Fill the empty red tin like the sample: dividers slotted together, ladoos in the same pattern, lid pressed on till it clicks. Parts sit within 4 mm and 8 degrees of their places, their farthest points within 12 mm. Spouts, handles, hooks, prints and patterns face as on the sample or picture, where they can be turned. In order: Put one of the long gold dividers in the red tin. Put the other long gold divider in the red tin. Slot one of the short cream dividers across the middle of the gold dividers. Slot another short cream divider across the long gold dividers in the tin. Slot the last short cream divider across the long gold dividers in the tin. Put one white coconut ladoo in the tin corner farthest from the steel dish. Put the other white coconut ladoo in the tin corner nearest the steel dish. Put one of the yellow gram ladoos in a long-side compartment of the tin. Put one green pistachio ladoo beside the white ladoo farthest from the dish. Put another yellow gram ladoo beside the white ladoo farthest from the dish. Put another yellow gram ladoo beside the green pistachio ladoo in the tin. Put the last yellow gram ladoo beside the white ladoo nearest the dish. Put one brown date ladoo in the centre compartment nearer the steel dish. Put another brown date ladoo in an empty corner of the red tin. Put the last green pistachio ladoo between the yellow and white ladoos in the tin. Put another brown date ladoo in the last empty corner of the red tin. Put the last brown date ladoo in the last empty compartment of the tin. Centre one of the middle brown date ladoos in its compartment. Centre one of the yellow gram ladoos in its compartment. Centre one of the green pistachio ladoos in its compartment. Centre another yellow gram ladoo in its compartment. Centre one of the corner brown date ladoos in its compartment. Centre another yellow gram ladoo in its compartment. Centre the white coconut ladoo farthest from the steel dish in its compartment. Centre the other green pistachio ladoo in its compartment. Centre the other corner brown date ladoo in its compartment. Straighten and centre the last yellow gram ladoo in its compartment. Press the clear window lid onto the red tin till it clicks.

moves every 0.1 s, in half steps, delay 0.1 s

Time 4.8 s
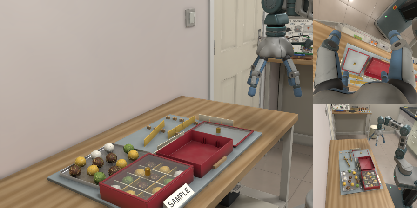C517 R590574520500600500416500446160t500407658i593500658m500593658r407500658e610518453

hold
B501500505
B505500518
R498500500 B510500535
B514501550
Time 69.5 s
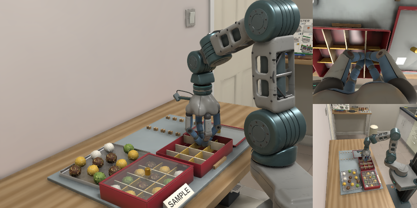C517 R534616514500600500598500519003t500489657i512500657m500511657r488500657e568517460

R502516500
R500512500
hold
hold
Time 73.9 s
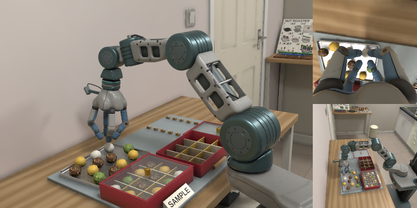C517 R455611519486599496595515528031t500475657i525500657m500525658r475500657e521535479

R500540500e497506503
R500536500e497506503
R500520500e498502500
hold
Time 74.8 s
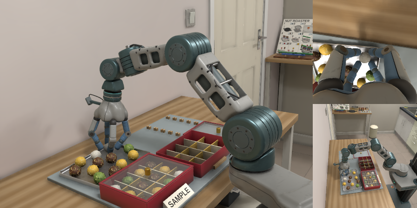C517 R456619519485599496595515528035t500473657i527500657m500527658r473500658e521537480

Rt500501500i499500500m500499500r501500500
Rt500503498i495500497m500494497r505500497
Rt500506497i490500495m500489495r510500495
R500496500
R502480500m500491496
R500462500
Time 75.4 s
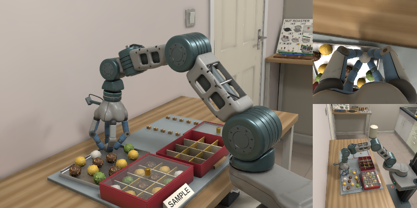C517 R456619519486599496595515528028t500477657i523500657m500523657r477500657e521537480

R500448502
R504444499498502500500i492500497r508500497
R526448488
R550456477500504500500
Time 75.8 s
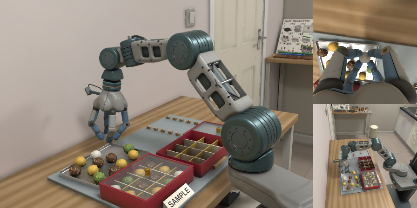C517 R456609519485599496595515527028t500477657i523500657m500523657r477500657e522535479

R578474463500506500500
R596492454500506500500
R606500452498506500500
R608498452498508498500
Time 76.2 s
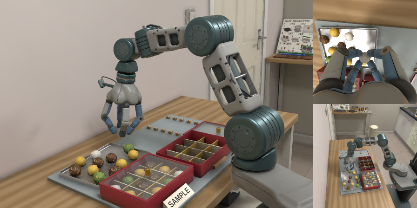C517 R471603511484599497596516524028t500477657i523500657m500523657r477500657e536524471

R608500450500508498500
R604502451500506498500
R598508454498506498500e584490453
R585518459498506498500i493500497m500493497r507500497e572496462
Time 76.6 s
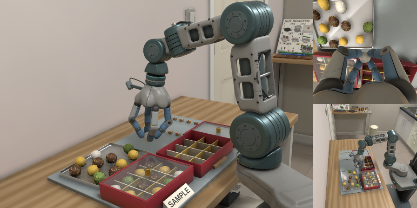C517 R494603501484599498597516518023t500479656i521500656m500521656r479500656e556517458

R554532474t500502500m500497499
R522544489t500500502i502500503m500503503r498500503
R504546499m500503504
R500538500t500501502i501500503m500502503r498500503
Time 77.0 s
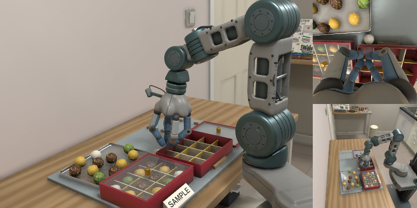C517 R506609495484599498597516516014t500482656i515500654m500515654r485500654e566517453

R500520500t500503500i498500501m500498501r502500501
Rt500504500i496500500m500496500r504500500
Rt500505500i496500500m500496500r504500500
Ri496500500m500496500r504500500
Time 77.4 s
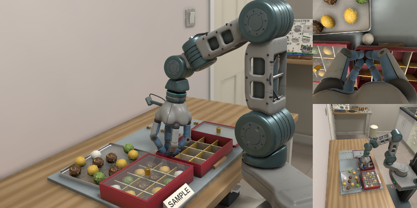C517 R506615495484599497597516516012t500484657i516500657m500516657r484500657e564517455

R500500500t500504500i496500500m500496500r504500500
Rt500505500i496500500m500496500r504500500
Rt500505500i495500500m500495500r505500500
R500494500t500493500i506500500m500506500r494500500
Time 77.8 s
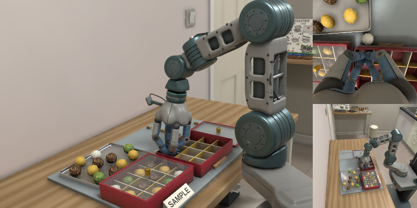C517 R506614495484599497597516516004t500489658i512500658m500512658r488500658e564517455

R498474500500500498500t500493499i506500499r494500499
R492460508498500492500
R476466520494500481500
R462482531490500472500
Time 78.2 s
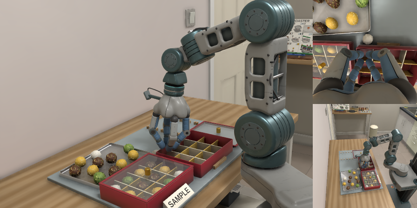C517 R505609496488599496598512516016t500483658i517500657m500517658r483500657e564517454

R455496536488498466500
R458504534491498467500
R467512526494500473500
R477516515496500482500
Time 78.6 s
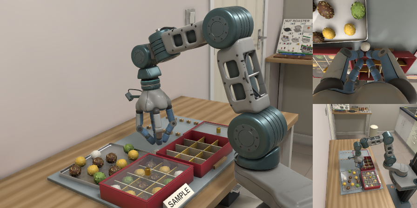C517 R497608503511599488598491516017t500482658i518500657m500518658r482500657e544520465

R488510509498500490500
R497504505
hold
R500500500
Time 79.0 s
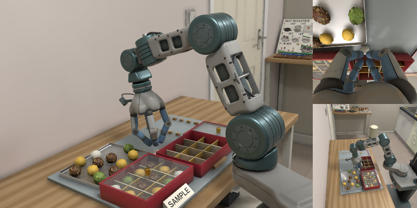C517 R495610505518597487597484516017t500482658i518500657m500518658r482500657e536524470

hold
hold
R498512500497500495500
R498524498494498491500
R498530498
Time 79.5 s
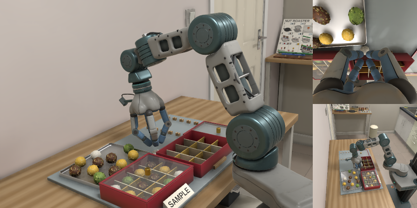C517 R495610505519597486597483516017t500482658i518500657m500518658r482500657e535525470

R502528498
R504522499
R500516500
R500508500
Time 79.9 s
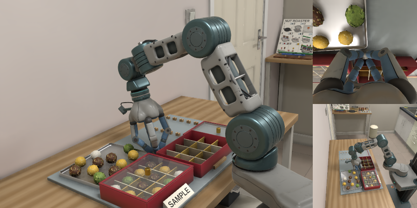C517 R495616505522596484597481518017t500482658i518500657m500518658r482500657e532527472

R500502502
R504502509
R506502517
R507502523
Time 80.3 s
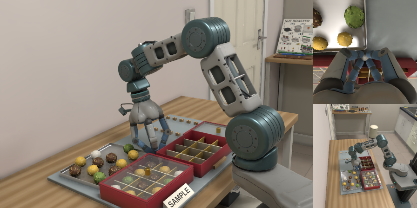C517 R495617505522596484597481518017t500482657i518500657m500518658r481500657e532527472

R508504527r502500500
R508504529r504500499
R506506529r508500498
R502510530r512500497
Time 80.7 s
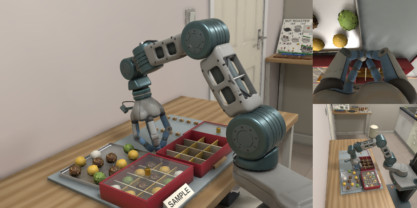C517 R496616509522596484597481518017t500482658i518500657m500518658r474500660e531528475

R501512531r516500495
R499514533r521500494
R499514533r525500492
R499514525r529500490
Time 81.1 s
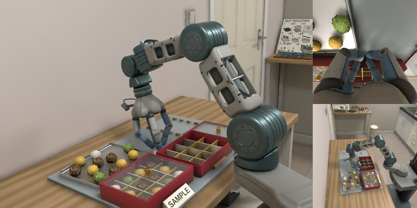C517 R496615514522596482596481519017t500482658i518500657m500518658r466500662e530530478

R499512515506502501500r531500488
R499502504r523500490
R500474498r500500501
R500474498r489500505
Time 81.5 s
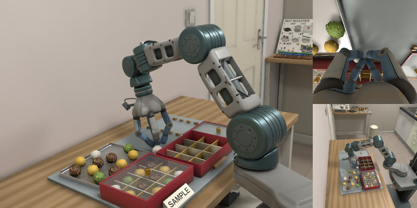C517 R496616517522596482597481517017t500482658i518500657m500518658r495500652e530531479

Rr487500506
Rr491500504
Rr495500502
hold
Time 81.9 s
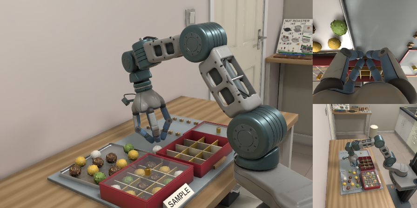C517 R496612517522596484597481517017t500482658i518500657m500518658r485500657e531530478

hold
Re483496487
Re473494479
R498500498e470496476
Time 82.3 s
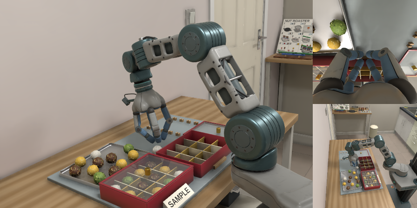C517 R496612517521596484597481517017t500482658i518500657m500518658r482500658e529530477

Re471500478
Re471502480
Re471504480
Re471508480
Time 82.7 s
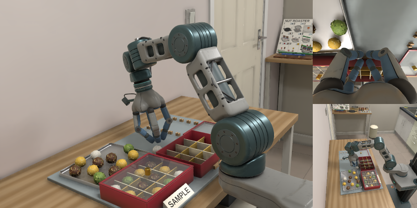C517 R496612517521596484597482517017t500482658i518500657m500518658r482500658e523530473

Re471512482
Re472514484
Re473516488
Re473518489
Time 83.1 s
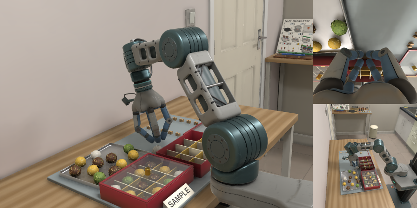C517 R496612517521596484597482517017t500482658i518500657m500518658r482500658e517532469

Re476520493
Re477520497
Re480520500
R502502500494492501500t500491500i509500500m500509500r491500500
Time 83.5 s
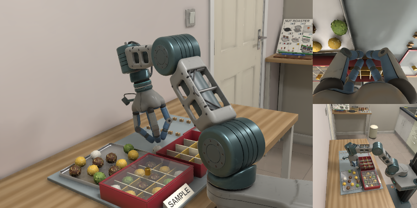C517 R496612517521596484597482517017t500482658i518500657m500518658r482500658e512536467

R502502500481480508500
R503502503470472515500
R501502506467470519500
R501502504466468522500
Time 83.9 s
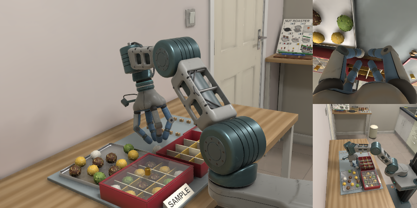C517 R496613517517595473594492534034t500473658i526500657m500526658r474500658e513538472

R501500504467468526500
R501500506467470528500
R501502504469470527500
R501504504471474527500
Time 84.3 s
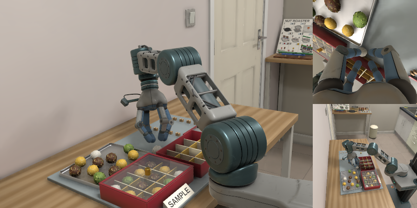C517 R496612517509588454582520553035t500473658i527500657m500527658r473500658e515546481

R501502504476478524500
R500502502482482520500e511516543
R500502498488490513500
R504500501
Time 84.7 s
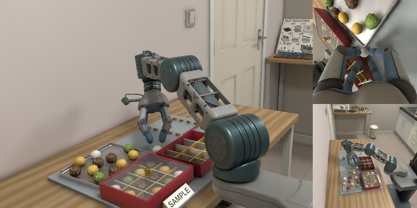C517 R496613517504581441568541561035t500473658i527500657m500527658r473500658e516553490

R500498498498500500500
hold
hold
R503510493499504496500
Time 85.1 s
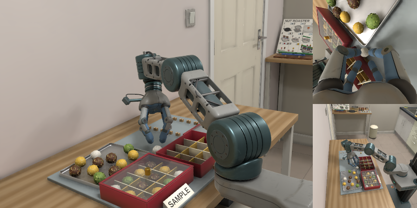C517 R496613517503580440568542560035t500473658i527500657m500527658r473500658e517554492

R501520485497508495500
R500524482495508497500
R502522481497506497500
R502518483
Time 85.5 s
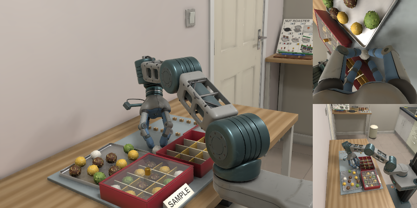C517 R496617514502578438571542556035t500473658i527500657m500527658r473500658e516555491

R501516487
R500510492
hold
hold
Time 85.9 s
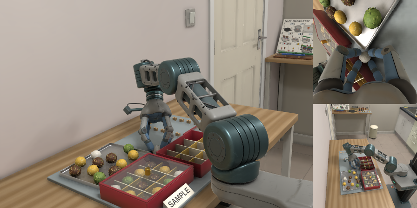C517 R496619512502579438572541555035t500473658i526500657m500527658r473500658e515555489

Ri501500501
Rt500505500i497500501m500495500r506500500
hold
R500502500t500505500i496500501m500495500r506500500
Rt500501499i498500499m500498499r503500499
Rt500504498i494500497m500493497r508500496
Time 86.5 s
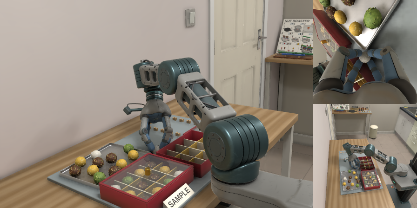C517 R496619512502579438572541555028t500477658i524500658m500524658r476500659e515555489

Rt500506497i491500495m500490495r511500494
R500500502r510500495
R500488508502500500500t500505498i493500497m500493497r508500496
R500478516506500501500t500504499i495500498m500494498r507500498
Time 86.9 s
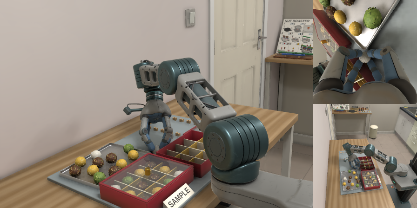C517 R496619512503578438572541555026t500477657i523500657m500523657r477500657e515555489

R498478519518500498500m500496499
R496486517530500498500r501500500
R494490511536500496500t500501500i498500500m500499500r501500500
R496494511538500496500t500502501i500500502m500499502r500500502
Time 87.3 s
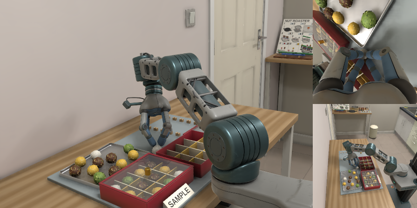C517 R496616516503586448573533560017t500481656i518500655m500517655r484500655e515551486

R496496511538500496500
R494498510538500494500t500503501i499500502m500498502r501500502
R494500510538500494500t500504501i497500501m500496501r504500501
R497500505528498496500t500504500i496500500m500495500r505500500
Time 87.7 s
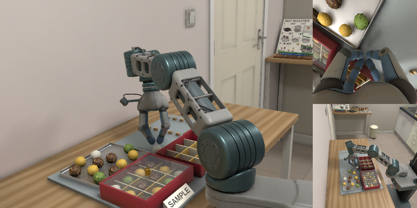C517 R495615519506596473574514566014t500483657i518500657m500516657r484500657e510548475

Rt500505500i495500500m500494500r505500500
Rt500505500i495500500m500494500r506500500
R500502502t500505500i496500500m500494500r506500500
Rt500506499i495500500m500494499r506500499
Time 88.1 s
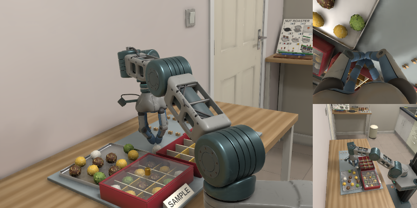C517 R495615520507599485573505568004t500488658i513500658m500512658r488500658e507550469

R500498498500502500500t500498499i501500499m500503498r497500498
R503494495494512499500t500485500i513500499m500515498r485500498
R503490487489524496500t500485500i515500499m500516498r484500498
R503488485484532493500t500488499r488500499
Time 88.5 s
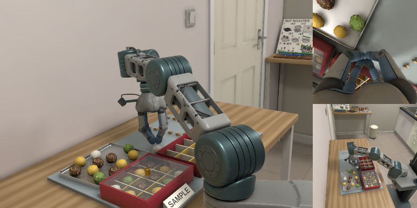C517 R495614519507598484576505565011t500485658i516500658m500515658r485500658e508549470

R502486483482534494500
R503486485484530493500i502500500r498500500
R503488487487524495500t500499500
R500494492491516496500
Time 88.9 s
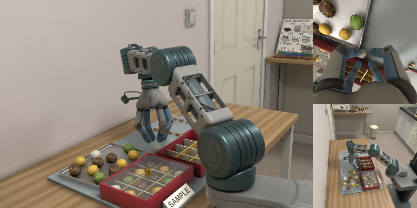C517 R496612516507595471589507545035t500473657i527500658m500527657r473500657e511544474

R501498496
hold
R500498498500500500500
hold
